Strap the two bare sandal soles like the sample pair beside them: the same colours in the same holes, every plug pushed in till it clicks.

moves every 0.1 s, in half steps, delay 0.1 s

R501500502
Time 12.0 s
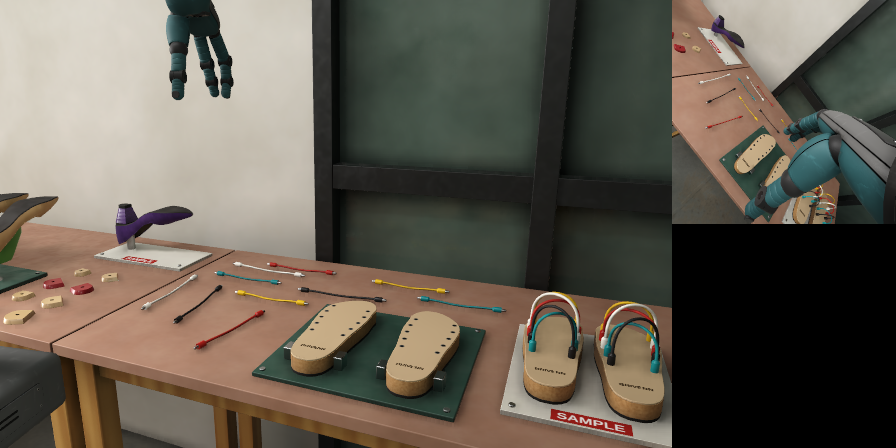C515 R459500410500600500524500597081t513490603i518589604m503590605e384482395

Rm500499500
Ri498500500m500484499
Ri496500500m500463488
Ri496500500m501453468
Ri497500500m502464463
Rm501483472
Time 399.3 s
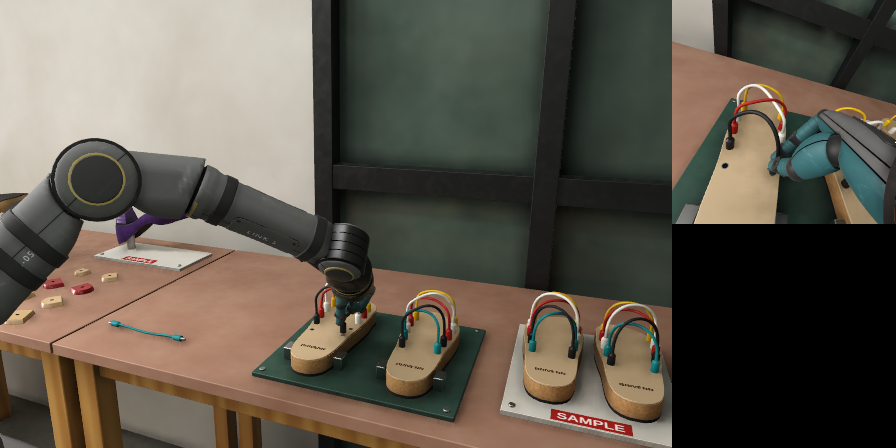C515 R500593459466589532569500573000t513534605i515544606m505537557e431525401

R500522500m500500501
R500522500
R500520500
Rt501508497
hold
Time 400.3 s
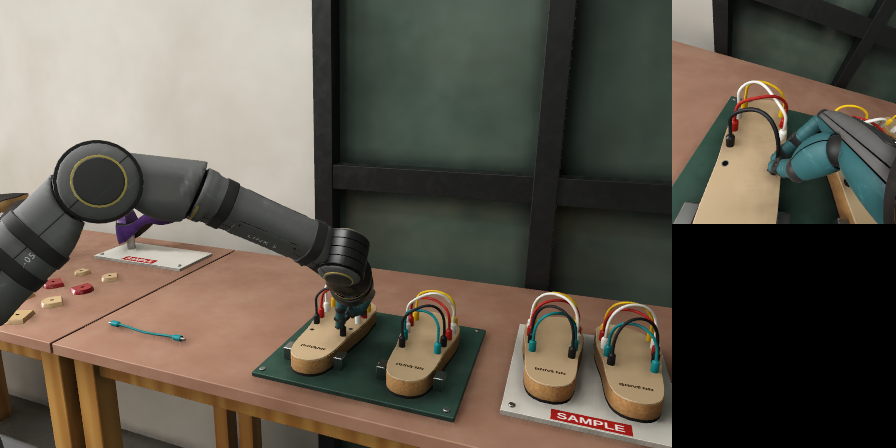C515 R500595459466589532568500573000t512532605i514543605m505536559e431525401

R505494496t501495500i498510500
R512484489i498508499
R520468480i499503500
R525454477i500500501
R522448479i500499501
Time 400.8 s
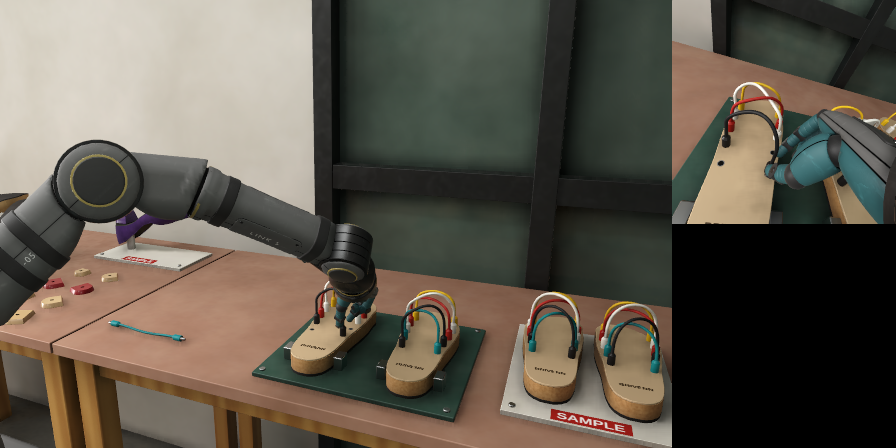C515 R503592457466589531569500573005t513527605i513553605m505537562e432525400

R517450485
R508466491
R505484496
hold
hold
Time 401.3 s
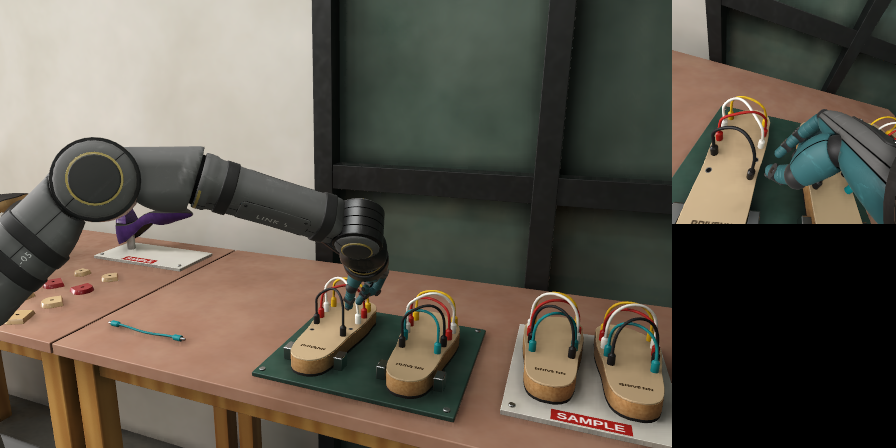C515 R505584454466589531569500573005t513527605i513552606m505537562e432524398

R500500500
hold
Rt500499500i500502500
Rt500492502i499511502
Rt500478502i499524501
Rt500469499i500532498
Rt500471497i501526496
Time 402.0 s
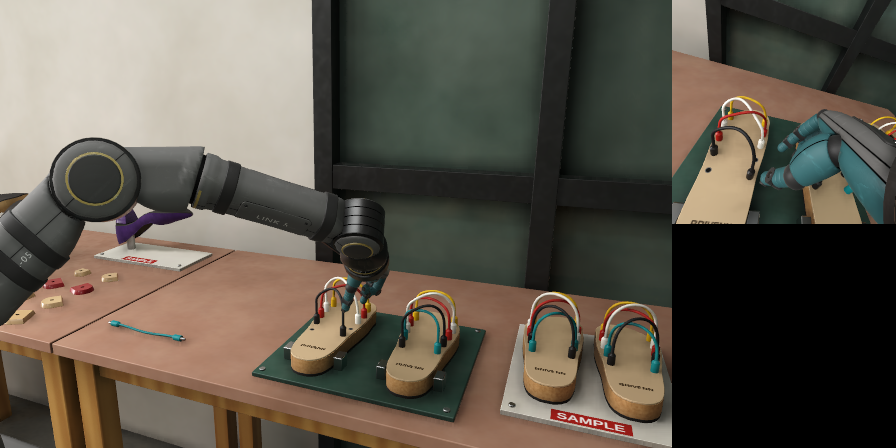C515 R505584454466589531568500573026t513514607i512568608m505537562e432524398

hold
hold
hold
Ri500501500
R498498501t500506501i499494501
R486490505496500501500t500509499i499487495
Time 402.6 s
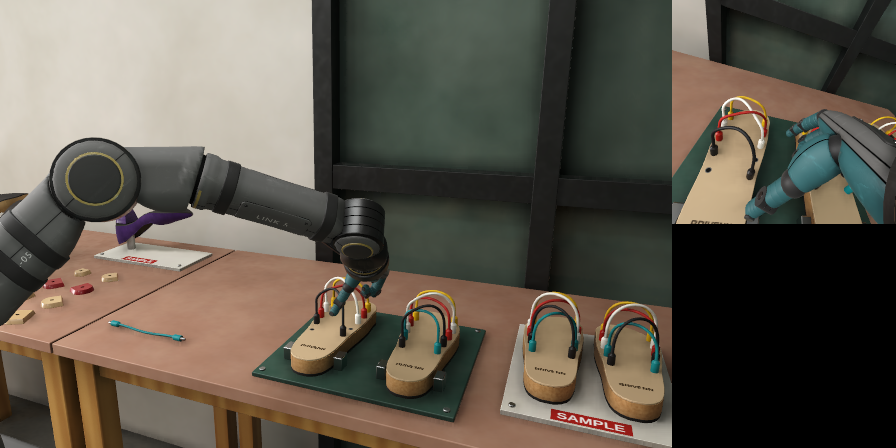C515 R505584454466589531568500573058t513491604i513588604m505537562e432524398

R469478513491498504500t500513494i500484490
R445462523482500509500t500512488i501487487
R425450530473502510500t500511487i501490491
R414450531466508508500t501511491i501490496e428462523
R411458531464512504500t501511496i501490499
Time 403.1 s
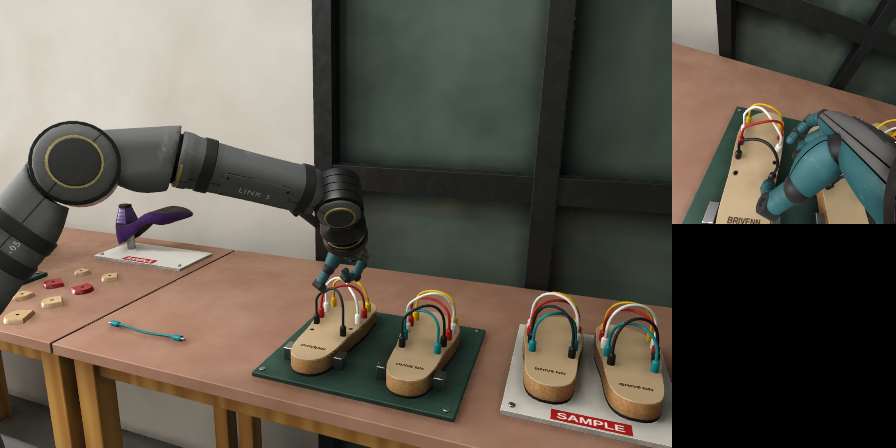C515 R495577458463590521569512572030t513509593i513567592m505537562e426520400

R414474528463516497500t501510499i501495500
R420492527464518492500t501509500i501495500
R425508523468520487500t500503500i500499500
R429518522470520483500t499500499i500495498m500500499
R435524520475520479500t500497500i500497500m500500501
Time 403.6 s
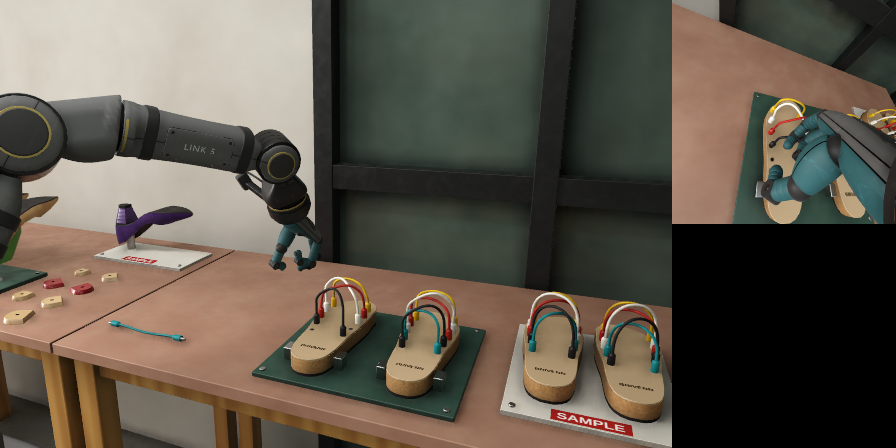C515 R477574463468595501578525557014t514521591i514558591m505537562e409513403

R440524519479518475500t500502500m500500501
R443524517485516473500t500501500m500500501
R446522518489514471500t501507498i501494498m500500498
R449522518493512470500t500502500i500499500m500500499
R450522517497508470500t501505499i501496499m500500499
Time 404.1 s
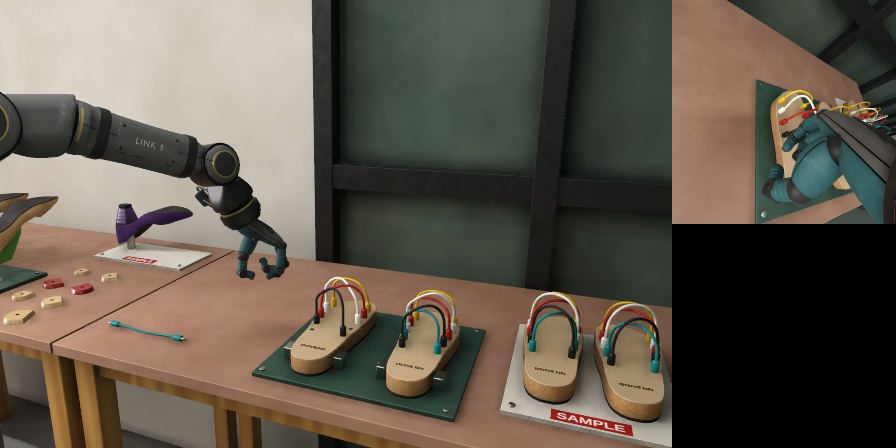C515 R465580466487599492589516543009t514523590i515553590m505537562e396510403

R450522517503504470500t500499501i499503501m500500501e437500499
R449522518507502470500e431504501
R448522521510500470500e428510503
R447522522515496469500
R445524523519492471500
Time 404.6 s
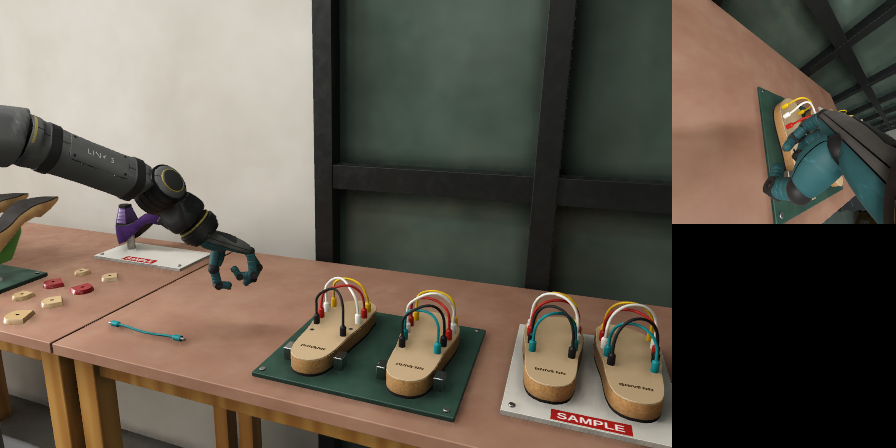C515 R454585470510599496591493541010t514523590i514555591m505536562e382510403

R443524524525486474500
R439524525529482479500
R439524525531478482500
R438524523533474488500
R441522524534470495500
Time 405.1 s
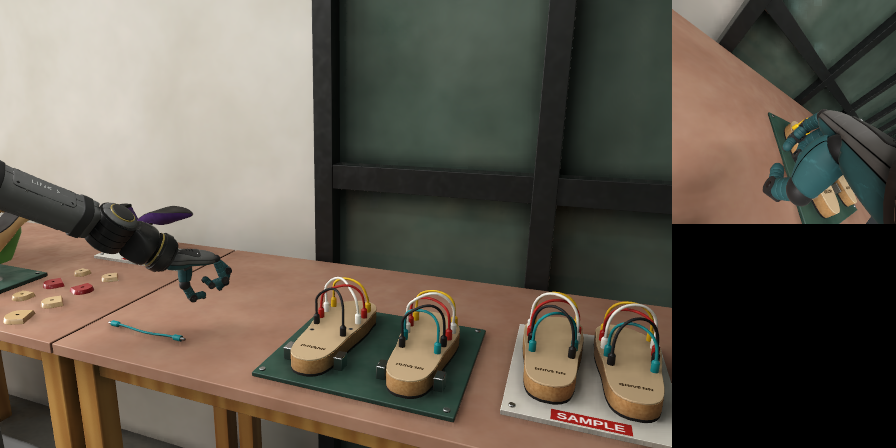C515 R442590476526595518582468547010t514523591i514556591m505536562e362517403

R441522521534468502500
R442522523532464509500
R439524522529462516500
R439524522527460523500e522486506
R437522519524458529500
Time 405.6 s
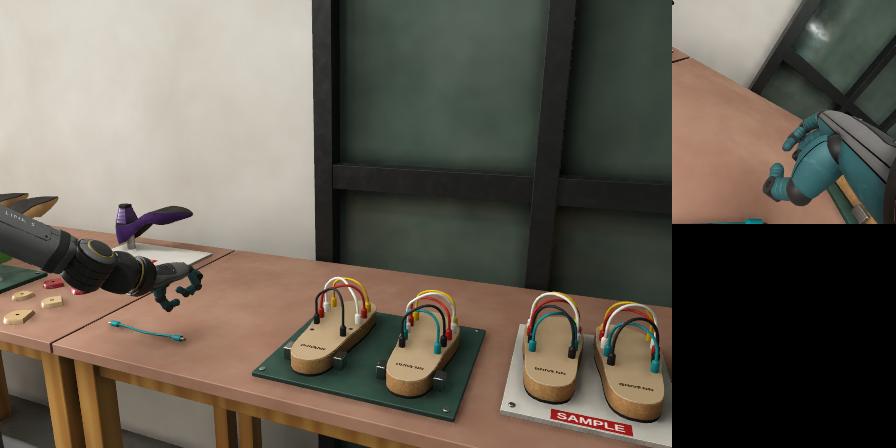C515 R428595482513588546571459558010t514523591i514556591m505536562e353523403

R436522517521456535500
R436520517516456543500
R437520516510456547500e581472525
R438518513504458552500e576484529
R441518511496460552500e564496533
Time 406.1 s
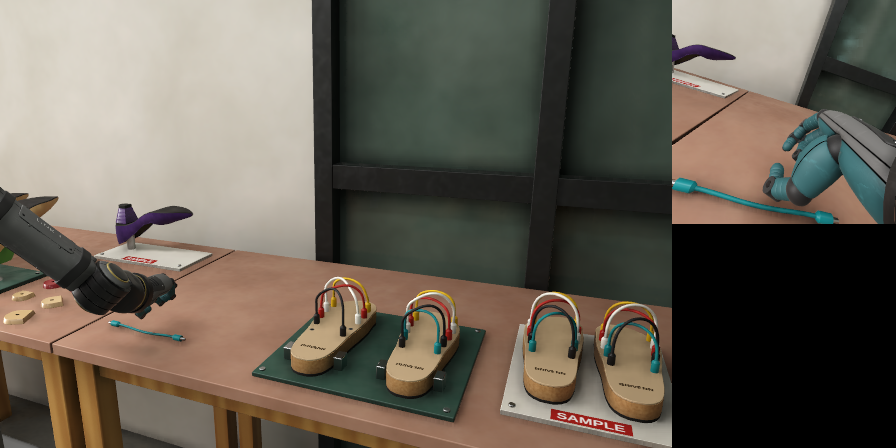C515 R410600486468578553559472576010t514523591i514556591m505536562e368517407

R444516509492462553500e555506534
R449516505488464551500e544514537
R460514502486472542500e533518535
R471512501487478532500
R484506502491488519500
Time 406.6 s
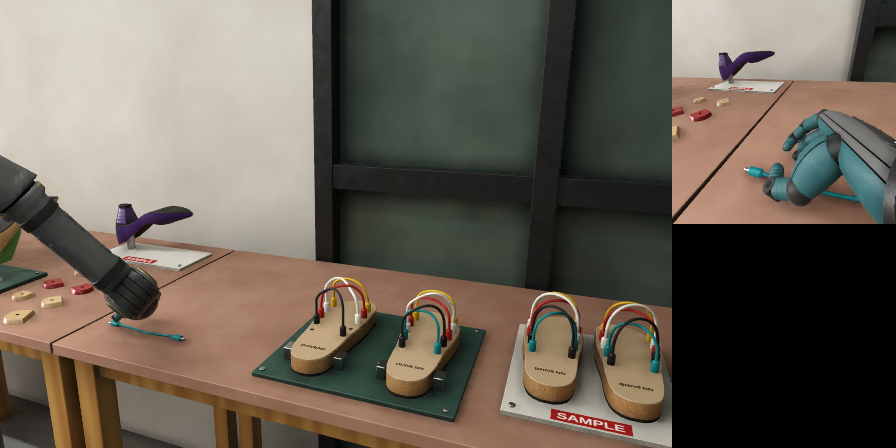C515 R399603487434565537545495589010t514523591i514556591m505536562e376519414

hold
hold
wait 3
R489512506
R477524512
R470534517
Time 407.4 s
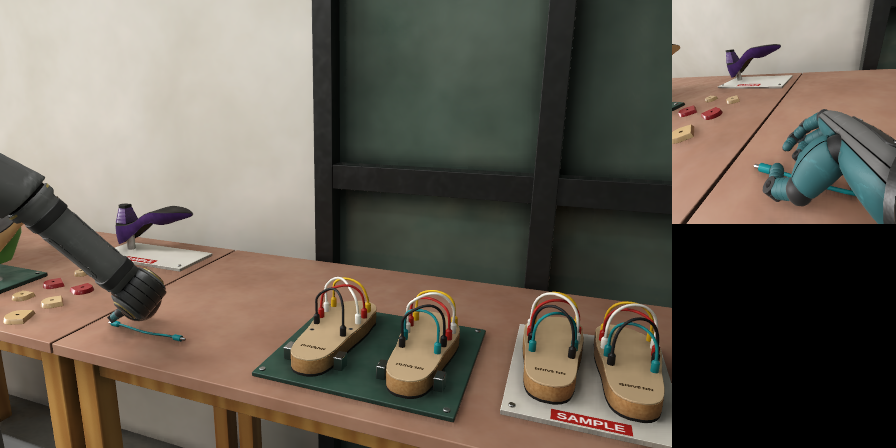C515 R397604487429562533542500591010t514523591i514556591m505536562e378520416

R473534515t500503500i500498500
R483530510t500505500i500495500
R491526504
R497516502i500495500
Ri500495500
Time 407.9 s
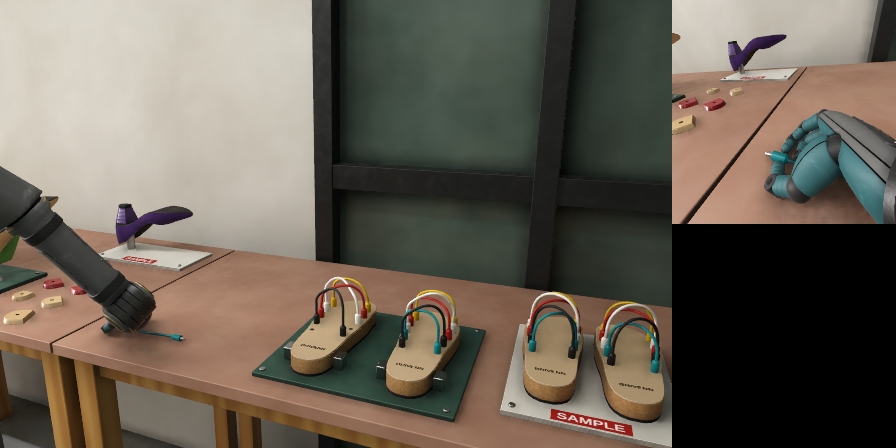C515 R392611490429562533542500591005t514527591i515552592m505536562e375524420

Rt500501500i500495500
Rt500502500i500499500
Rt500503498i501495497
Rt501511494i502488493m500500499
Rt502518489i504481487m500500497
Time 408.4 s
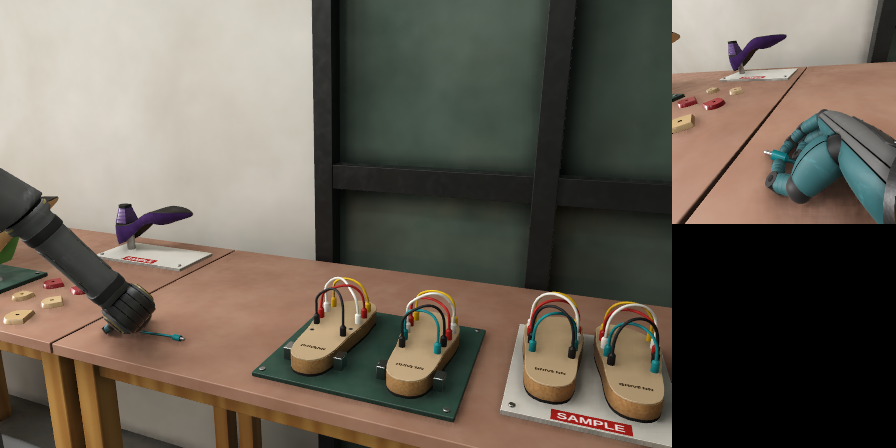C515 R392611490429562533542499591001t515528591i515549592m505536561e375524420

R499504498t503519488i503481487
R499488498t503520488
R500470500i503481486m500500497e499482481
R500454500t503520487e499472471
R502450499t503517490i504483489m500500497e501470467
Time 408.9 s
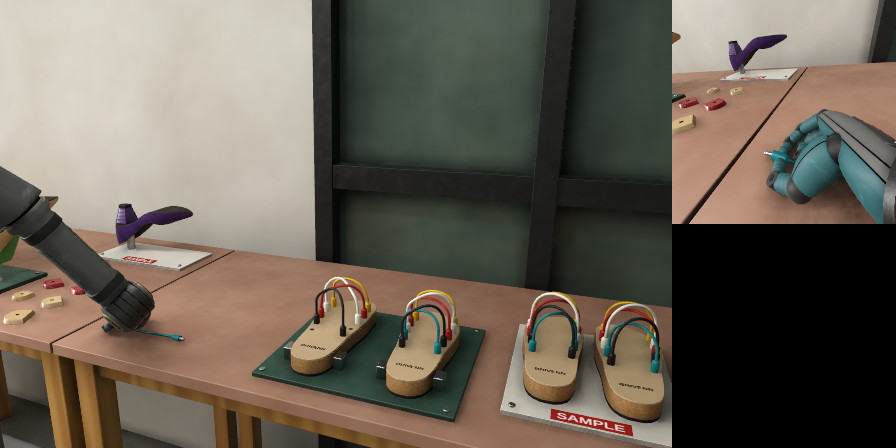C515 R391608490429562533542500591000t514529590i516547592m505537558e375522417

R502464499501500502500t502513493i502487492
Rt502510495i502490494m500500498
Rm500500498
Rm500500498
hold
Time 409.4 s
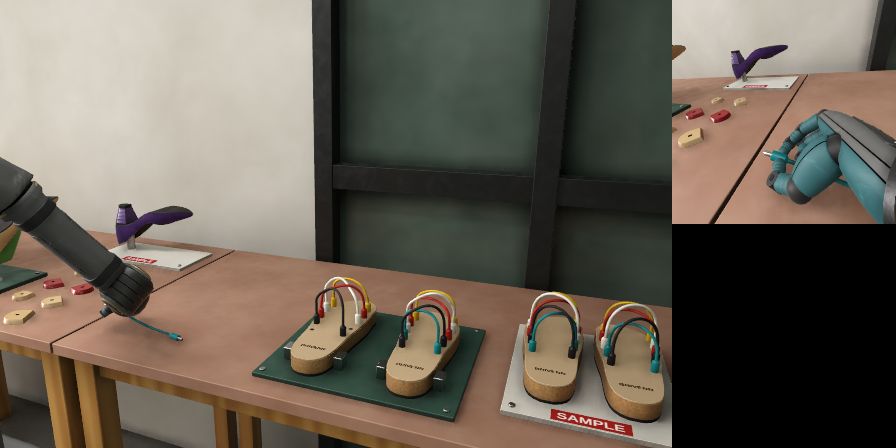C515 R391603490428562533542500591000t514529591i516546592m505537555e376519414

R503496500t502512494i503488493m500501499
R504480499500500493500t502513493i503487492m500501499
R508456497501502484500
R511422494504504472500
R518400491506504461500
